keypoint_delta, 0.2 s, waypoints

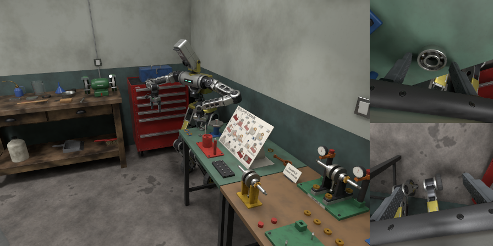R -283 751 2140, 0 100 0, -66 0 75, 110. L 127 828 1884, 12 97 23, -89 0 46, 70. Base. Camera 850, -1 39 92, 100 2 0

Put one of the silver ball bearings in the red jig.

L500500500522500488478500511 B500500500
